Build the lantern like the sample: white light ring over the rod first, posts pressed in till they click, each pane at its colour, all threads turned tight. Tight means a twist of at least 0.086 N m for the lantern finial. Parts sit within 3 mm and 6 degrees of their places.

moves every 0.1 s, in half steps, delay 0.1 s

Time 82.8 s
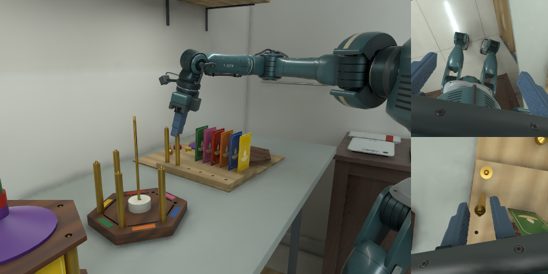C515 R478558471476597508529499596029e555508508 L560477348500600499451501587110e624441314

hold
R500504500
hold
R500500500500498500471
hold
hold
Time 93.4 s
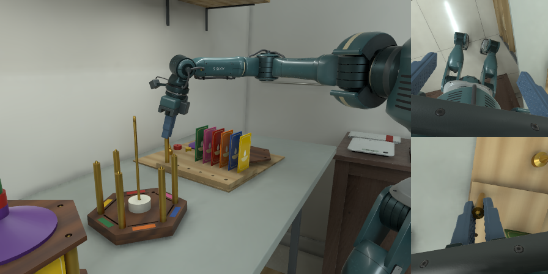C515 R470561478477597508529499596013e551509506 L560477348500600499451501587110e624441314

R499446493500496500500
R499446479500492500500
R498464444500484500500
R496482407500476500500
R495494394502474501500e458492467 Le500500500
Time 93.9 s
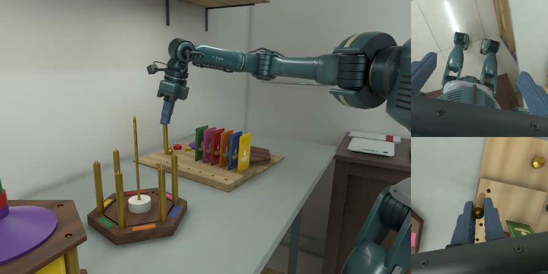C515 R469550472476597506522500598013e548508504 L560476348500600499451501587110e624441314

R496496392500472500500
R498494393500472500500
R498494393500472500500
R496494392500474500500
R495496395498474499500
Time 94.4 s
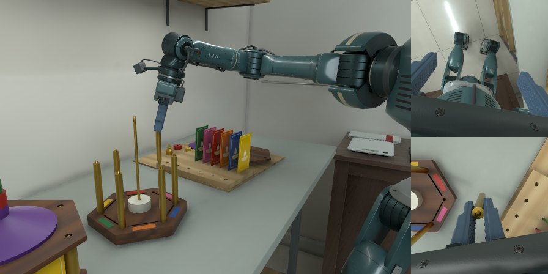C515 R468548442475597500496499600013e536506493 L560477348500600499451501587110e624441314

R496508407498476499500
R498522426499480502500
R500534458499488502500
R501536485e499506497
R500524500e500500500
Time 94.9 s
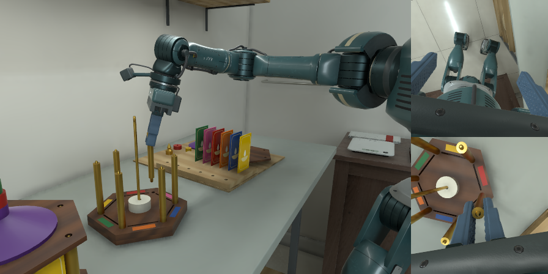C515 R467552420476597495477499597013e528507481 L560477348500600499451501587110e624441314

hold
hold
hold
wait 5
R503502504
R505506504
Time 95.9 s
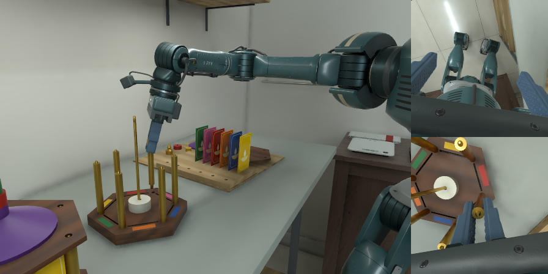C515 R467555420476597495477499597013e528507481 L560477348500600499451501587110e624441314

R504510502
R503512499
R500514500
R500514500
R500516500
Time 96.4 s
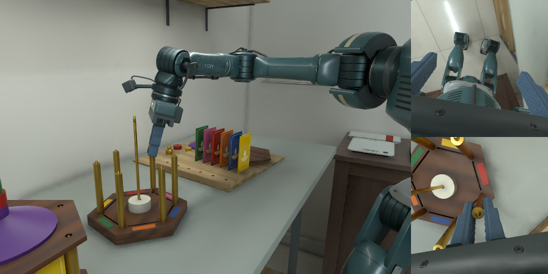C515 R468558421476597495477499597013e529508482 L560477348500600499451501587110e624441314

R500518500
R500520500
R502522501
R502528501
R500536500
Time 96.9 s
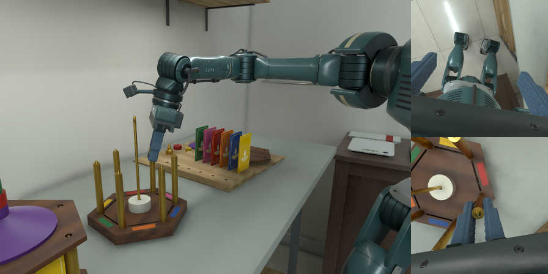C515 R468560421475597495477499597013e529509483 L561476348500600499451501587110e624441314

R499534502500500496500
hold
R504524502
R504514502
R502506501
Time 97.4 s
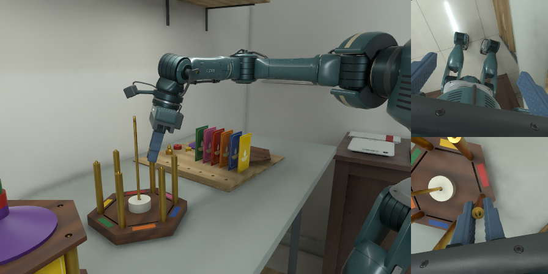C515 R468561420474596494477499597013e529509483 L560477348500600499451501587110e624441314

R504498502
hold
R502496501
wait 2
R502500501
R502502501501500498516
hold
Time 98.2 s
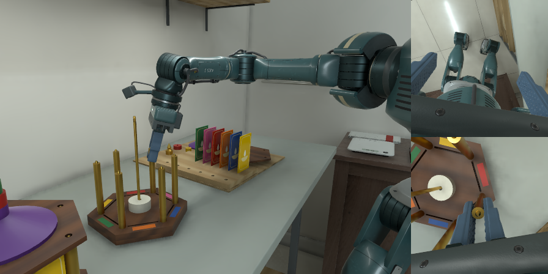C515 R468561420475597495477500597013e529509482 L560476348500600499451501587110e624441314

hold
hold
R501498498
R500480500
R500458500
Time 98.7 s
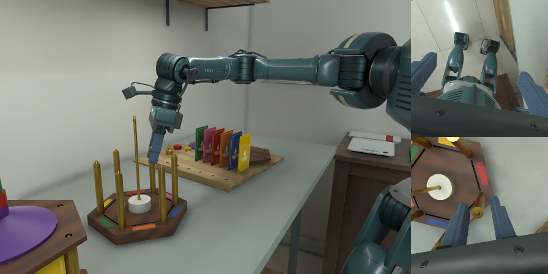C515 R468561421476597495477499597029e529509482 L560476348500600499451501587110e624441314

R501432503500498500500
R510422511501494498500
R536448537503486495500
R559484562506476492487
R571502574507472490500
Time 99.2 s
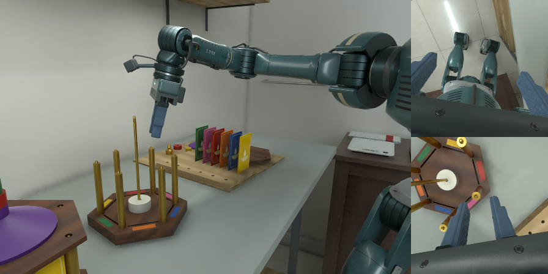C515 R472545424478597494471499596029e530506485 L560477348500600499451501587110e624441314

R575504576507472490500
R575504576507472490500
R573504575505472489500
R573506575506470487500
R573506575508470488500
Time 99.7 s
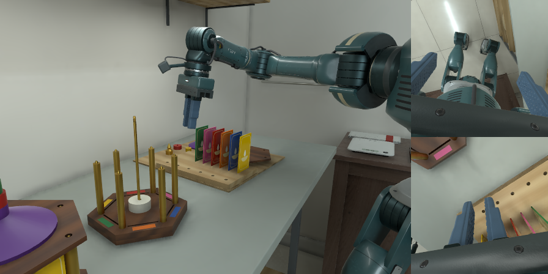C515 R489545442487599495449497586016e547507502 L560477348500600499451501587110e624441314

R573504575507472490500
R573504575505472489500e577512539 Le498500499
R567506572505474489500e573516533
R560512564506476492500
R540522541505484494500
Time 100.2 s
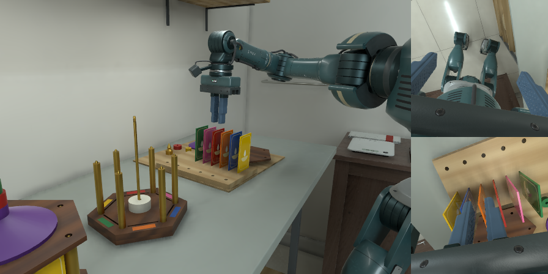C515 R511546465498600499426500568016e567510514 L560477348500600499451501587110e624441314

R519528520502492496500
R505522507
hold
hold
hold
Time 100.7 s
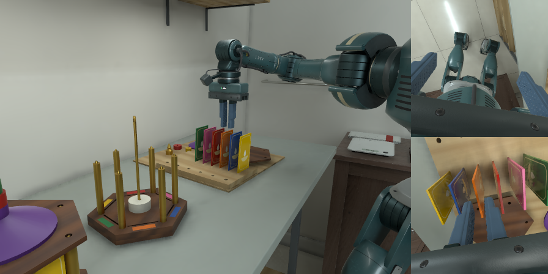C515 R516551471501600501421501561016e575510516 L560476348500600499451501587110e624441314

R500514496504502502500
R501530494506502505500
R500546496
R500556500
R499554502
